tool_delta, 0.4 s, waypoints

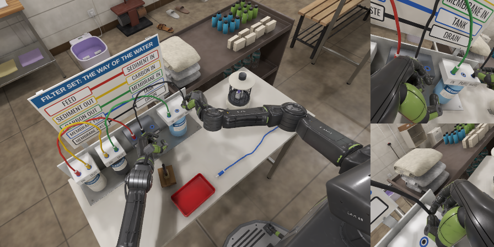R -60 749 645, -77 51 38, 45 1 90, 0, tips 17 36 107, 19 50 108, 7 45 62, -10 43 56, -22 42 51. L -142 745 458, 57 51 64, 74 0 -67, 8, tips 18 -30 106, 18 -64 108, 6 -43 74, -10 -40 66, -22 -39 59. Base. Camera 947, -6 82 57, 100 7 0

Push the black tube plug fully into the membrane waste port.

R503498497500500500501t503523485i505480483m500500500r500500499l500500500 L500500500500500500501t500501500i500500500m500500500r500500499l501500500 B500500500
